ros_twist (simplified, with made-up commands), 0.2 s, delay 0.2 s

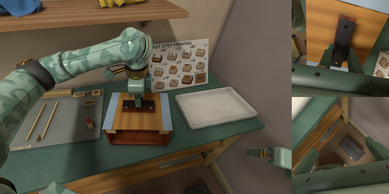R 442 -311 103, 42 1 -91, 0 -100 -1, 110. L 464 165 192, 0 0 -100, 95 32 0, 31. Base. Head 20 46. Camera 165 27 549, 65 24 -72, 34 -94 0

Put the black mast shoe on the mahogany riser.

right_twist: {linear: {x: 0.000, y: 0.000, z: 0.000}, angular: {x: 0.00, y: 0.00, z: 0.00}}
right_gripper: {position: 0.110}
left_twist: {linear: {x: -0.003, y: 0.000, z: -0.013}, angular: {x: 0.00, y: 0.00, z: 0.00}}
left_gripper: {position: 0.000}
cmd_vel: {linear: {x: 0.000, y: 0.000}, angular: {z: 0.00}}
head: {pan: 0.00, tilt: 0.00}
